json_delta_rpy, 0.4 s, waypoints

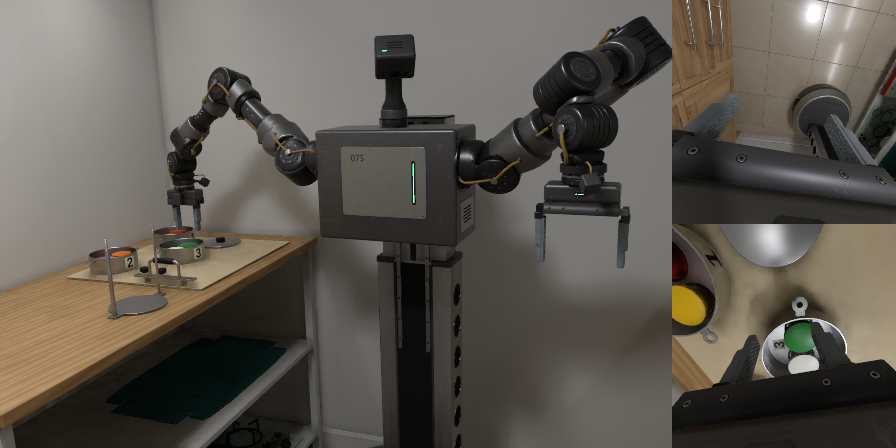R -68 -765 950, 0 1 -100, -1 100 1, 65. L 452 477 1081, 0 0 -100, 0 -100 0, 110. Base. Camera 1528 587 1368, -87 -45 -21, -45 89 -4

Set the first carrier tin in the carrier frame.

{"right": {"position": {"x": -98.5, "y": -71.8, "z": 16.6}, "rotation": {"roll": -0.2, "pitch": -0.2, "yaw": 11.6}, "grip": 0.22}, "left": {"position": {"x": -0.4, "y": -1.4, "z": 0.9}, "rotation": {"roll": 0.1, "pitch": 0.0, "yaw": 0.0}}}
